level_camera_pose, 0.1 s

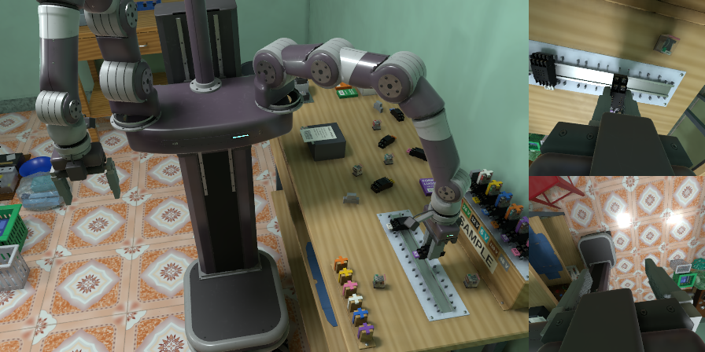R -403 662 729, 0 100 0, -99 0 -16, 94. L 397 904 751, 0 100 0, 16 1 -99, 22. Base. Camera 985, -2 65 76, 100 3 0
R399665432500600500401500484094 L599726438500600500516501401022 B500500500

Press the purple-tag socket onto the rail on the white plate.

R399665433500600500401500484094 L599726438500600500516500401000 B527499499
